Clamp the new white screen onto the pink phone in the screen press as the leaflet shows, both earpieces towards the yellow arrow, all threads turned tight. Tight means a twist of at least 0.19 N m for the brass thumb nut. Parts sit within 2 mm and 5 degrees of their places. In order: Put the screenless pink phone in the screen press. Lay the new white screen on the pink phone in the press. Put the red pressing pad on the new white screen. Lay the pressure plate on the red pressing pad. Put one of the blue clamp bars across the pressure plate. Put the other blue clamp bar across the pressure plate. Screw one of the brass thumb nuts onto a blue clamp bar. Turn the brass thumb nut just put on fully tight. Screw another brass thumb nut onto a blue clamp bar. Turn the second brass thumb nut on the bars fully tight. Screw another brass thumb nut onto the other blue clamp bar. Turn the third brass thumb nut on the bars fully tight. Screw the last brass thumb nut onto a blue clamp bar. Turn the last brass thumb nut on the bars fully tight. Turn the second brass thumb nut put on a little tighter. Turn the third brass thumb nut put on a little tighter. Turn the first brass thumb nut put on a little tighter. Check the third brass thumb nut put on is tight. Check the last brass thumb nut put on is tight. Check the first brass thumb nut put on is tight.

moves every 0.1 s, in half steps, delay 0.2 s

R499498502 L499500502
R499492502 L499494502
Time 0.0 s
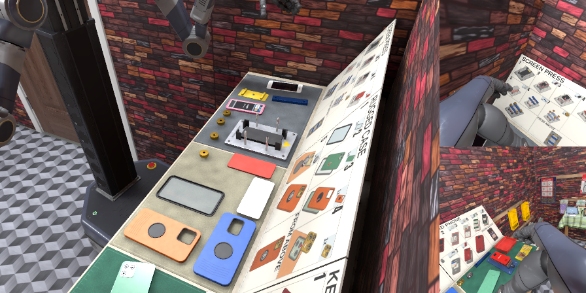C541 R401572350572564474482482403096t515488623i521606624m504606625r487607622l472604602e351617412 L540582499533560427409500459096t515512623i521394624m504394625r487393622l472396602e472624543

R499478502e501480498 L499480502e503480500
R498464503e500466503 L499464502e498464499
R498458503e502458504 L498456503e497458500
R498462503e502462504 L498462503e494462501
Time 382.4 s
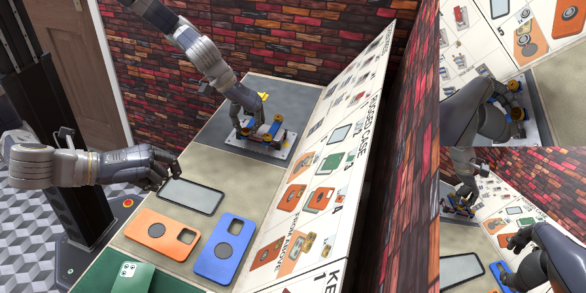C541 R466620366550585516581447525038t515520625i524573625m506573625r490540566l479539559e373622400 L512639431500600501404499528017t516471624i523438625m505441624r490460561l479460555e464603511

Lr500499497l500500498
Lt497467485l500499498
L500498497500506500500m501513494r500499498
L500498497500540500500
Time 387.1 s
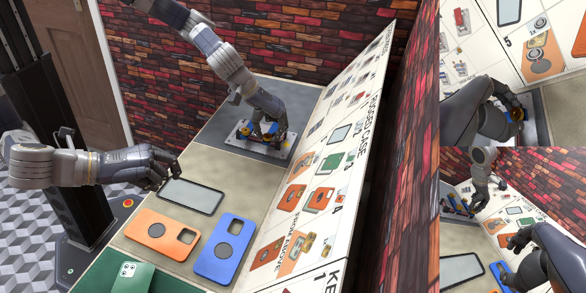C541 R466620366550585515581447525038t515520625i524573625m506573625r490540566l479539559e373623400 L527639424500600500400500509021t515473625i524437626m506437626r490460566l479461559e477596502

Lt500493499i499504499m500502499
Lt502478494i498509496m499507496r500500498l500499498
Lt503472491i498513495m499510494r500500497l501500497
Li498513495
L499498502500504500500m500511495r500500497l501500497
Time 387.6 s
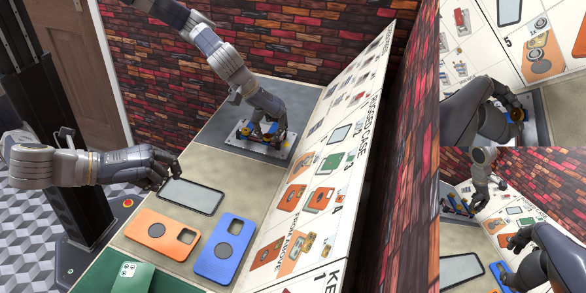C541 R466620366550585515581447525038t515520625i524573625m506573625r490540566l479539559e373623400 L527639424500600500400500509019t515472624i524438626m506439626r490460566l479461559e477596502

L499498502500540500500i497514495r500500497
L500498500500580500500l500500498e494476561
L497498500497594500500t501472489i497516494m499512494r500500497l500500498
L496498499499592502500t500469488i497518494m499512494l500500498
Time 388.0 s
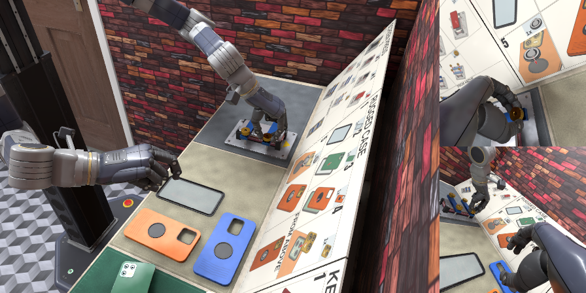C541 R466620366550585516581447525038t515520625i524573625m506573625r490540566l479539559e373622400 L527639424500600501404499529017t517471624i524438626m506440625r490460562l479461555e476593508

L497498498498568499500t499466486i497520492m499514493r500500497l500499498e514460529
L498496499498532499500t498467486i497521492r500499498
Ll500499499
Lt496467486m501512494r500499499l500499499
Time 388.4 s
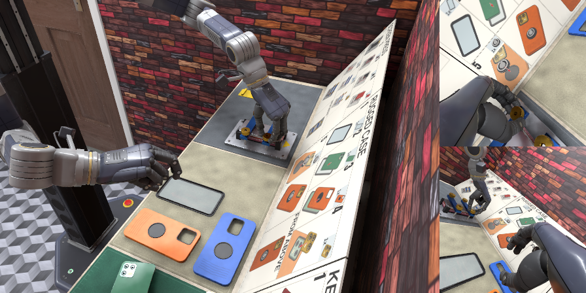C541 R466620367550585515581447525038t515520625i524573625m506573625r490540566l479539559e373622400 L527639424500600500435500576016t520470624i523438626m505441624r491460559l479460553e478586516

hold
Lr499499499l500499499
L496498499
L494496498t495467486r499499499l500499499
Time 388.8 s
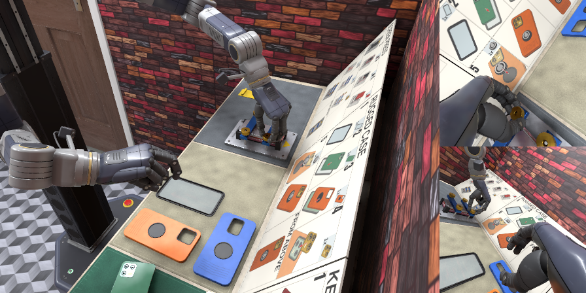C541 R466620367550585515581447525038t515520625i524573625m506573625r490540566l479539559e373622400 L527639424500600500436500576016t520470624i524438626m506441625r491459558l479459552e478586516

hold
hold
Lt497476492i498514495m499510496r500499499
Lt499493498i499504499m500503499r500499500
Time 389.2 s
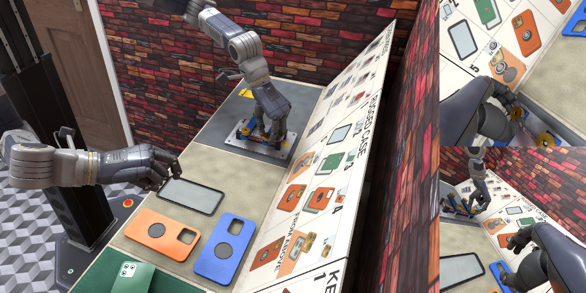C541 R466620366550585515581447525038t515520625i524573625m506573625r490540566l479539559e373622400 L527639424500600500435500576016t518470624i524438626m506440625r490459557l478458551e478586516

Lt501501500i500499500m500499500r500500501
Lt501502500i500498500m501498500r500501501
Lt500503500i500497500m500497500
Lt499504500i500495500m500496500l500500501
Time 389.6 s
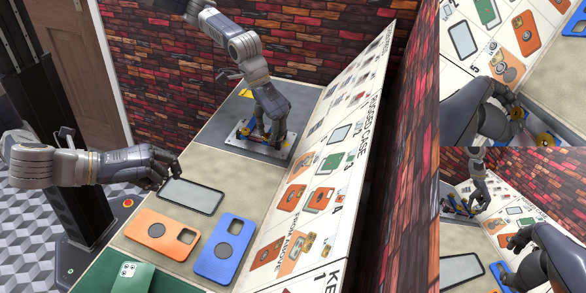C541 R466620367550585515581447525038t515520625i524573625m506573625r490540566l479539559e373622400 L527639424500600500436500577020t519472624i524436626m506438626r490458557l478458551e478586516

Lt498507500i499492499m500490499r500500502l501502503
Lt497505500i499494499m500490499r500501506l501502505
Lt497502500m500494500l500501503
Lm500499500r500500503l501502503
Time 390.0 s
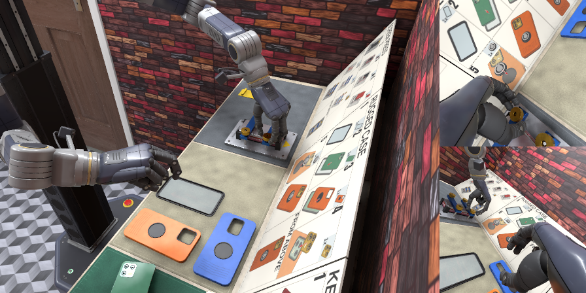C541 R466620366550585515581447525038t515520625i524573625m506573625r490540566l479539559e373622400 L526639424500600500436500577034t518478624i524429625m506429625r490459559l479460553e478586516

Lr500500502l500501504
Li500501500m500501500r500500502
hold
Lr500500502
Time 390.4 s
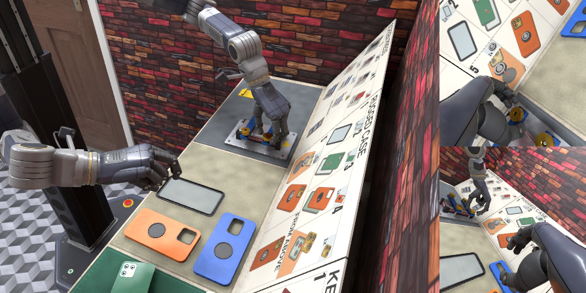C541 R466620366550585515581447525038t515520625i524573625m506573625r490540566l479539559e373622400 L526639424500600500436500577035t516478624i523428625m506428625r490460564l478461558e478586516

Lr500500502l501500501
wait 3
L499500502
hold
hold
L498500499500494500500
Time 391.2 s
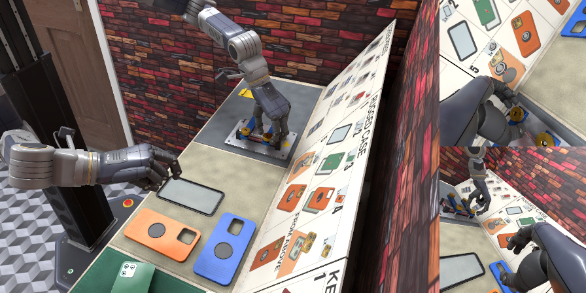C541 R466620366550585515581447525038t515520625i524573625m506573625r490540566l479539559e373622400 L527639424500600500436500577034t516478624i523429625m506428625r490460566l479461560e478586516

L497500498500464500500
L496498499500432500500
L498496499500412500500
L500498500501402498500e505534430
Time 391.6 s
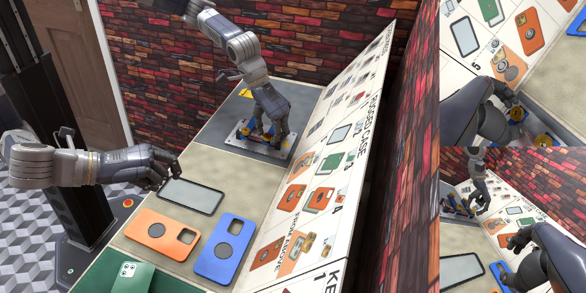C541 R466620367550585515581447525038t515520625i524573625m506573625r490540566l479539559e373622400 L526639424499600500423499564034t516478624i523429625m506428625r490460566l479461560e476590513

L498498499501422498500
L498498499501464498500
L499498502501492498500
hold
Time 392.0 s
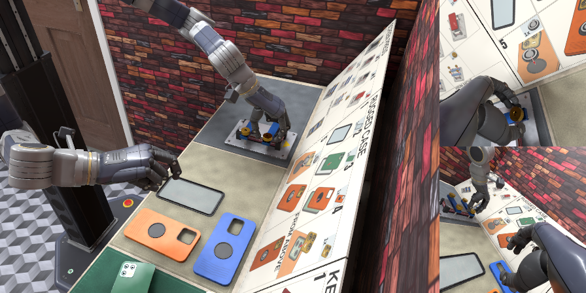C541 R466620366550585515581447525038t515520625i524573625m506573625r490540566l479539559e373622400 L527639424500600500400500510034t516478624i523429625m506428625r490460566l479461560e477596502

L497498500500500500500
hold
Lt499495500i500504500m500505500
hold
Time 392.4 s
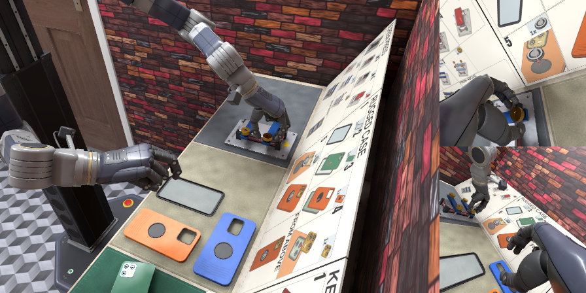C541 R466620367550585515581447525038t515520625i524573625m506573625r490540566l479539559e373622400 L527639424500600500400500509034t516478624i523429625m506428625r490460566l479461560e477596502

Lt500495500i500505500m500505500
Lt500495500i500505500m500505500
Lt500496500i500505500m500505500
Lt500501500i500505500m500505500
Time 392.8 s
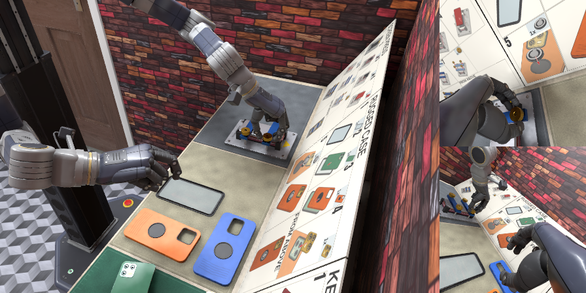C541 R466620366550585515581447525038t515520625i524573625m506573625r490540566l479539559e373622400 L527639424500600500400500509025t515473624i523433625m506433625r490460566l479461560e477596502

Lt500501500i500503500m500505500
Lt501491498i500503499m500503499
Lt502476493i499509497m500508496r500500497l500499498
Lt504465486i498514494m499513493l500500497
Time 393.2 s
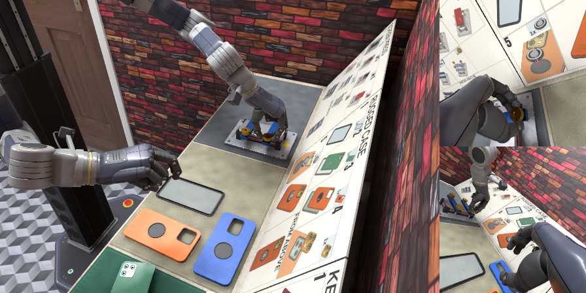C541 R466620366550585515581447525038t515520625i524573625m506573625r490540566l479539559e373622400 L527639424500600500400500509021t515474625i524437626m506438626r490460566l479461560e477596502

L499498502500510500500t504464485i497516494m499515493r500500497l501500497
L500498500500548500500i497517493m499516492r500500497l501500497e497486539
L500498500500584500500t504466485i497517494r500500497
L499498502498594499500m500514493l500500498e504460561
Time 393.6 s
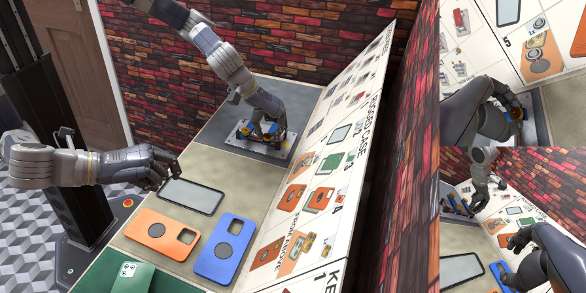C541 R466620366550585515581447525038t515520625i524573625m506573625r490540566l479539559e373622400 L526639424499600500401499517016t515470624i523438625m505439625r490460563l479461557e477594505

L497498500498588499500t498466484r500500497l500500498
L497498498498562499500t495466485i498519493m501511495l500500498
Lt492468486i498521492r500499497l500499498
L497496498500506500500
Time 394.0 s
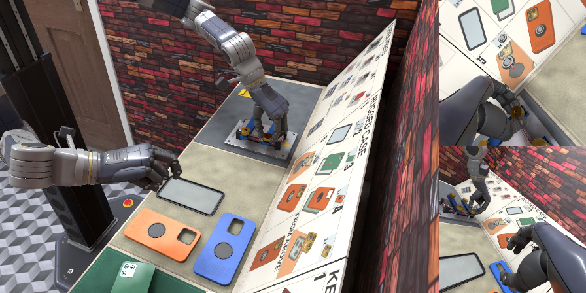C541 R466620367550585515581447525038t515520625i524573625m506573625r490540566l479539559e373623400 L527639424500600500431500572014t524468624i523436626m505442624r490460560l479461554e478586516

Lt490468485i496520492l500499498
L496498495t494471488i495517494r500499499
Lt495486496i497508498m500505498l501500500
Lt500501500i501500500m500499500r500500501l500500501
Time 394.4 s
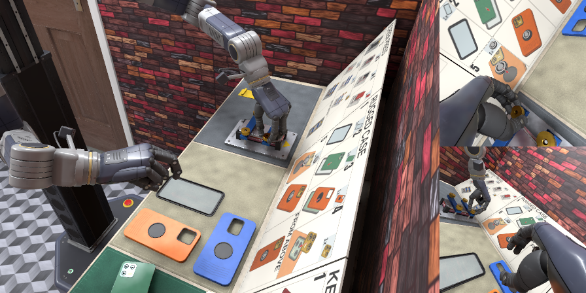C541 R466620367550585515581447525038t515520625i524573625m506573625r490540566l479539559e373623400 L527639424500600500435500576014t524468624i526437626m506441624r490459557l478460552e478586516

Lt500501500i501498500m500498500r500501501
L495498497t500502500i501497500m500497500
Lt499503500i500496500m500496500
Lt496508500i499492500m500491500r500500502l501501502
Lt493507500i498494500m501489500r500500504l501501504
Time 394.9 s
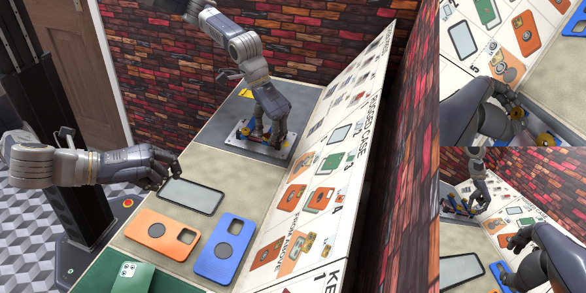C541 R466620366550585515581447525038t515520625i524573625m506573625r490540566l479539559e373623400 L527639424500600500436500577020t525471624i526434626m505438625r491459558l478460553e478586516

Lt493505500m501493501l500501503
Lt494501500i499500500
Lr500500502l500500502
Ll501501502
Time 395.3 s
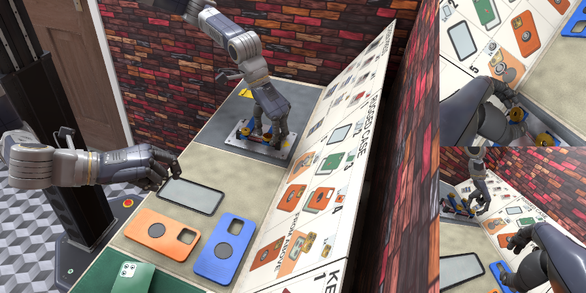C541 R466620366550585515581447525038t515520625i524573625m506573625r490540566l479539559e373623400 L527639424500600500436500577035t518478624i524428626m506428625r491460562l479461556e478586516

Lr500500502l501500502
Lt499500500r499500502l500500502
hold
Lt499501500i499499500m500499500r500500502
L497482500t500501500
L497460500
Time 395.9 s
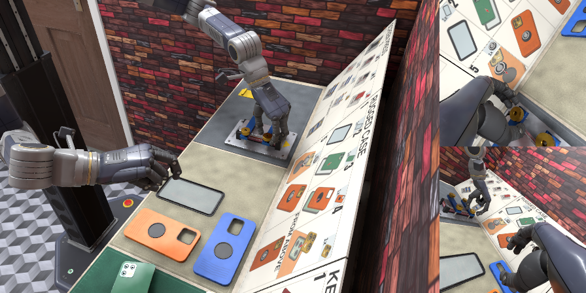C541 R466620366550585515581447525038t515520625i524573625m506573625r490540566l479539559e373623400 L527639424500600500436500577035t515478624i524429626m506428626r490460565l478461559e478586516

L496454524500484500500e499482519
L489462554500466500500
L487476567500452500500
L488490562500444500500
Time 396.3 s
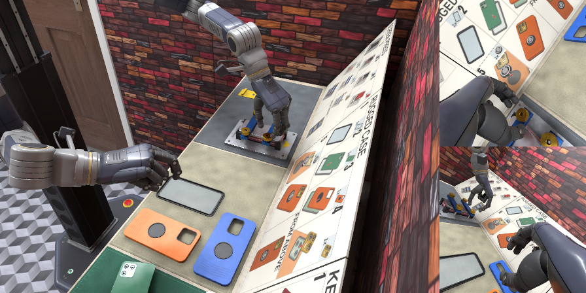C541 R466620366550585515581447525038t515520625i524573625m506573625r490540566l479539559e373622400 L526632427500600500429500571036t515479624i523428626m506427626r490460566l478461559e477584520

L489498558500442500500
L490502556500442500500e474524509
L488512560502446501500
L488528562502454501500
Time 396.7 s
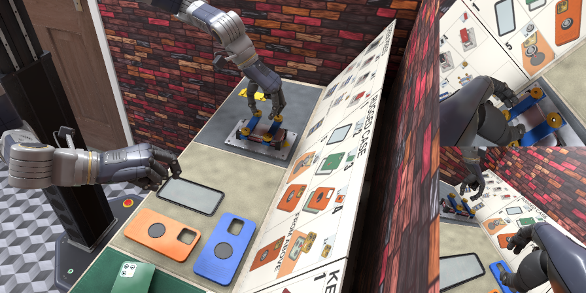C541 R466620367550585515581447525038t515520625i524573625m506573625r490540566l479539559e373622400 L524630441500600499407500536036t515479624i523428626m506427626r490460566l478461559e469590524

L491538545502470501500
L495542518
L496532502
hold
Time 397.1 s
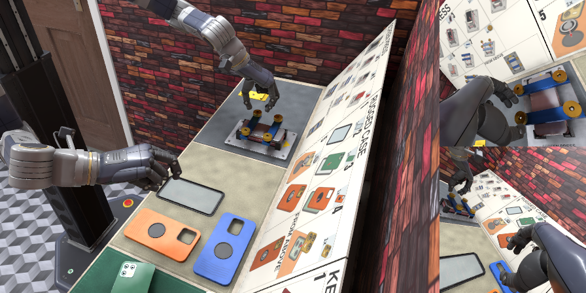C541 R466620367550585515581447525038t515520625i524573625m506573625r490540566l479539559e373623400 L522636452500600500400500509036t515479624i523428626m506427626r490460566l478461559e462596526

L498500499
hold
Lt500498500i500503500m500502500
Lt500495500i500506500m500506500
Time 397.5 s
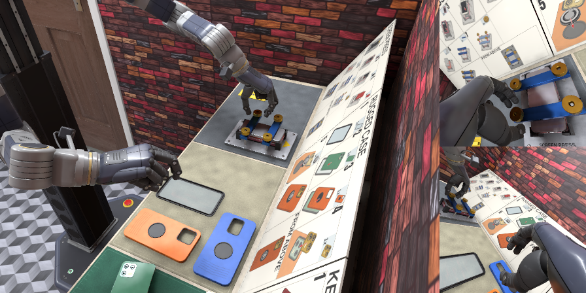C541 R466620366550585515581447525038t515520625i524573625m506573625r490540566l479539559e373623400 L522639452499600500400499509036t515479624i523428626m506427626r490460566l478461559e462596525

Lt500495500i500506500
Lt500495500i500507500m500506500
Lt500496500i500507500m500506500
Lt500496500i500507500m500506500
Lt500501500i500502500m500506500
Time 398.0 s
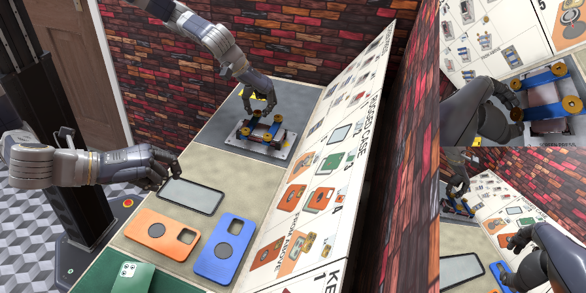C541 R466620366550585515581447525038t515520625i524573625m506573625r490540566l479539559e373623400 L522639452499600500400499509024t515474624i523435626m506434626r490460566l478461559e462596525

Lt500501500i500501499m500506500
Lt501489497i499508497m500505497r500500499
Lt502477493i498514495m499510494r500500497l501499498
L496500499500502500500t503467487i497519493m499515491
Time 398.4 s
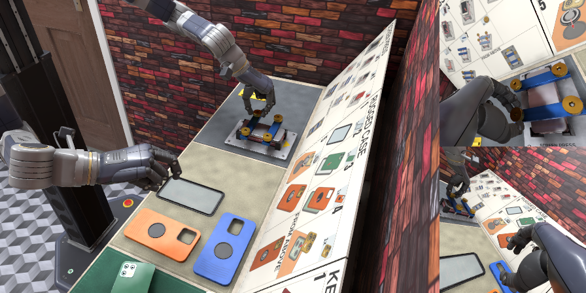C541 R466620366550585515581447525038t515520625i524573625m506573625r490540566l479539559e373623400 L522639452500600500400500509021t515474625i524437626m506439626r490460566l478461559e462596525

L497498500498532499500t503470489i497517494m499514493r500500497l501499497e498476528
L497498500500572500500t502476492i498514495m500511495r500500497
L496498499500590500500t502475491i498515495l500500498
L496498499500588500500t501472489i497517493m499512494r500500497l500500498e518420544
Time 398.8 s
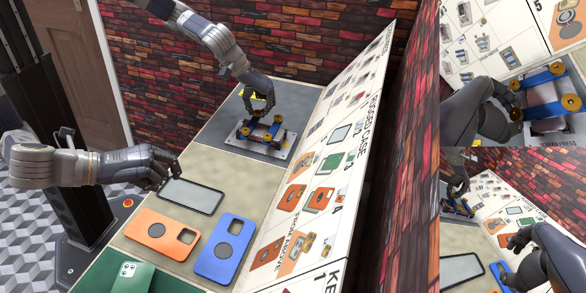C541 R466620366550585515581447525038t515520625i524573625m506573625r490540566l479539559e373623400 L522639452500600500403500526017t516471624i524439626m506440625r490460563l479460557e461591531

L496498499498574499500t501468487i496519492m499514493l500500498
L496498499498542499500t501468486i496520492m499515493r500500497l500499498
L497496500l500499498
L497498500500504500500r499499498l500499498
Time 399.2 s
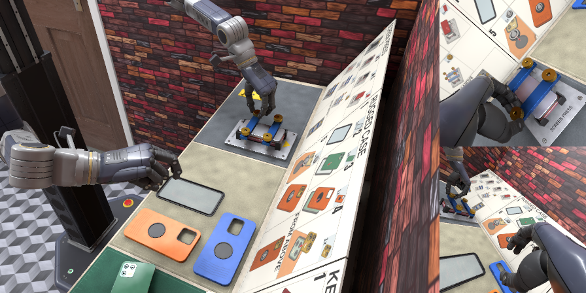C541 R466620367550585515581447525038t515520625i524573625m506573625r490540566l479539559e373623400 L522639452500600500433500575016t517470624i524438626m506440625r491460560l479460554e464578538

hold
hold
Lt500477492i496515495m500511495r500499499
Lt500493498i499504499m500503499r501500500
